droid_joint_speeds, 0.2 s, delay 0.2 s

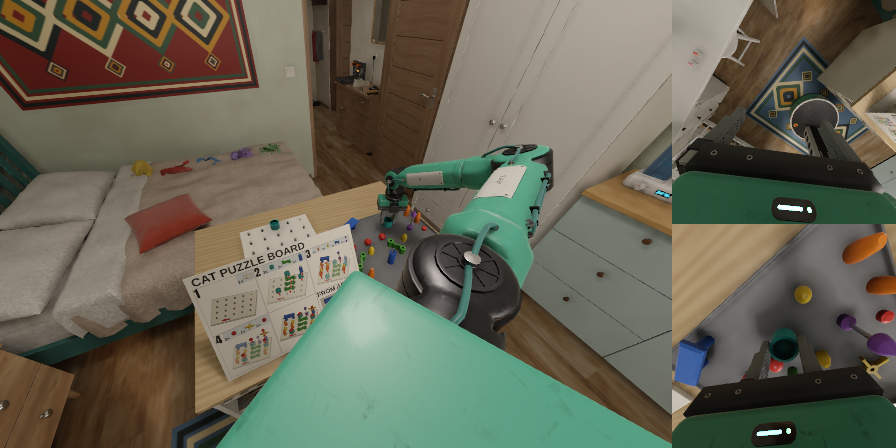R joints 92 100 -121 82 -86 60 -144, 322 -772 60, 2 0 -100, -82 -57 -1, 39. L joints 141 67 -125 99 110 -100 28, 519 459 447, 0 0 -100, 0 -100 0, 110. Torso joints 737. Base. Head -55 43. Camera 101 -69 696, 42 -60 -68, -82 -57 0

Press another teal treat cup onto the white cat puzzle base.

[-0.05, -0.31, 0.19, 0.13, -0.06, 0.16, 0.53, 0.74, 0.00, 0.00, 0.00, 0.00, 0.00, 0.00, 0.00, 0.00, 0.000, 0.000, 0.000, 0.00, 0.00, 0.00]
